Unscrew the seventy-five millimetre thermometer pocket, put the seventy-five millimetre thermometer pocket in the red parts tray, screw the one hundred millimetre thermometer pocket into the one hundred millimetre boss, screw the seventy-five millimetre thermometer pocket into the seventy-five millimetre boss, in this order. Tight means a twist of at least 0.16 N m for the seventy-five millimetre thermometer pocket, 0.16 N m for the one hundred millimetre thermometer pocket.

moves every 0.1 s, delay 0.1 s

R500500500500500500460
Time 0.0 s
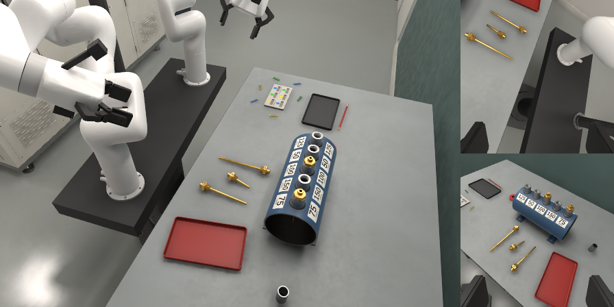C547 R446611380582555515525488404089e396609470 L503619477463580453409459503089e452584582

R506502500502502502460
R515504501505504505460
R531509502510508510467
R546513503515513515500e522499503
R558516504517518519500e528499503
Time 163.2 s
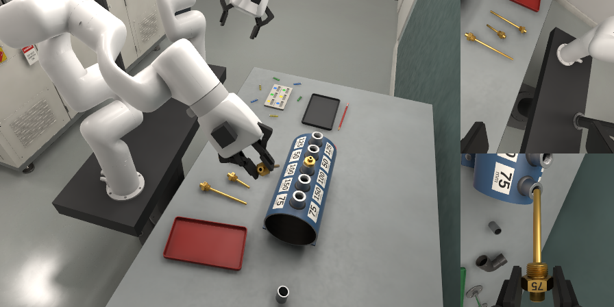C547 R516632358561570462578438512030e390588434 L502619477463580453409459503089e452584582

R536496507463474511500
R535498507463476512500
R534502507464478513500
R528506506471483510500
R514516503484491505500
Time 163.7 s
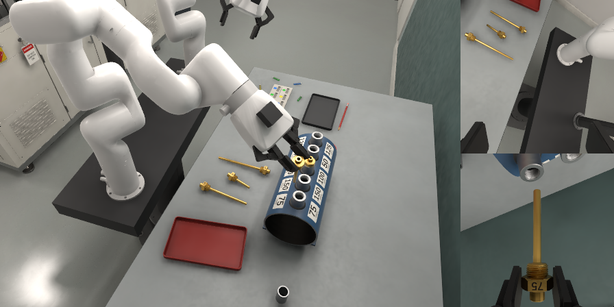C547 R534631362568554450566485573030e404585433 L503619477463580453409459503089e452584582

R504517500494497502500
R500510500
R500501500500500500500
hold
hold
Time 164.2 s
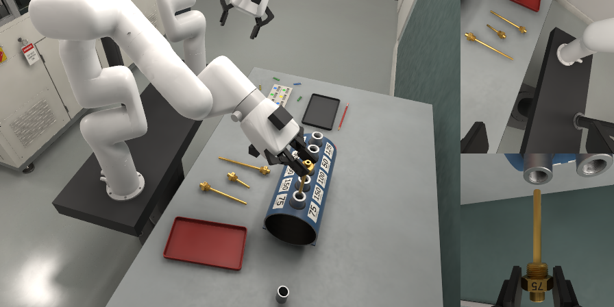C547 R538636363569550448560500580030e411586435 L503619477463580453409459503089e452584582

hold
hold
R500499499
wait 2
R499500500
hold
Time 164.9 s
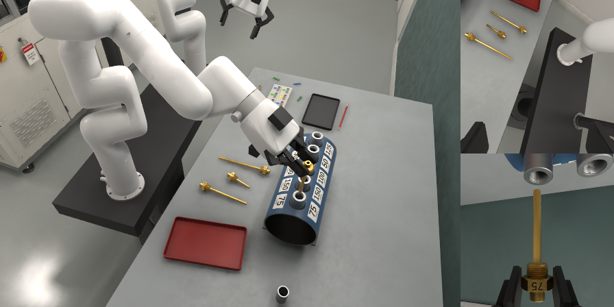C547 R538636363569550448560499580030e411586435 L503619477463580453409459503089e452584582

hold
R502508501
R502517501499500500500
R502525501
R500526500
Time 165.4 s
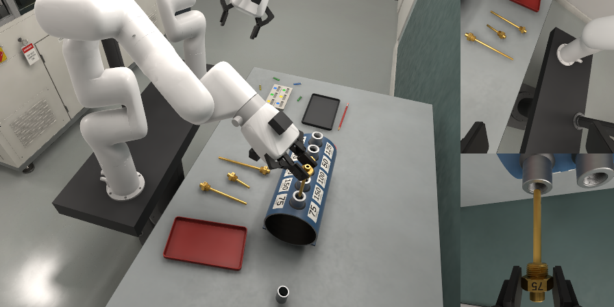C547 R538640363569550447561500580030e413586437 L503619477463580453409459503089e452584582

R500528500
R500528500
R500526500
R499522500e517508508
R499516500e511505504
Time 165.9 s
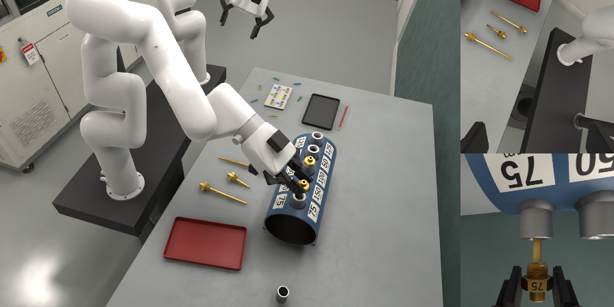C547 R539654363569550447560500580030e426591444 L503619477463580453409459503089e452584582

R499510500e508504504
R500505501e506503503
R500502500e503502502
R500501500e502501501
R500501500e502501500
